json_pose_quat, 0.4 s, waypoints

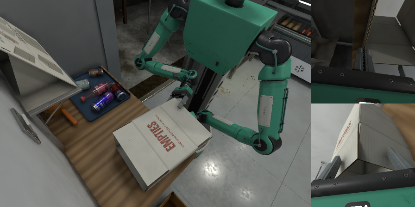R 378 22 977, 96 16 -24, -6 -70 -72, 108. L 345 52 800, 86 -50 1, -2 -1 100, 2. Base. Camera 855 268 1667, -48 -37 -79, -69 72 9
{"right": {"position": [0.378, 0.022, 0.977], "rotation": [0.294, -0.744, 0.255, -0.543], "gripper": 0.108}, "left": {"position": [0.345, 0.052, 0.800], "rotation": [0.614, 0.611, 0.346, 0.360], "gripper": 0.002}, "base": [0.000, 0.000, 0.000]}

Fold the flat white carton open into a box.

{"right": {"position": [0.452, 0.013, 1.014], "rotation": [0.284, -0.773, 0.266, -0.502]}, "left": {"position": [0.399, 0.043, 0.843], "rotation": [0.587, 0.633, 0.385, 0.326], "gripper": 0.000}}
